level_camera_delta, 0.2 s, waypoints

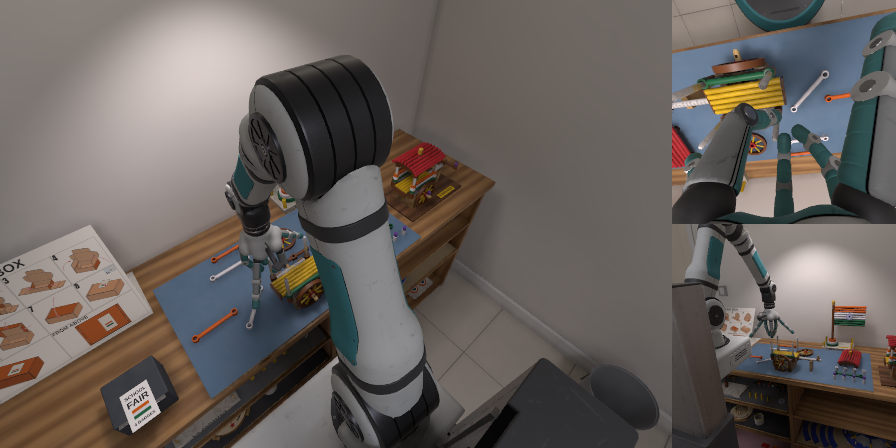R -174 691 480, 1 100 0, -93 1 38, 20, tips 0 -18 146, 113 -36 129, 10 15 146, -10 15 146, -113 -36 129. Base. Camera 887, 0 74 67, 100 0 0

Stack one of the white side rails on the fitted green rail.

R458514488500478501501t500500500i499500500m500500500r499500500l500500500 B500500500
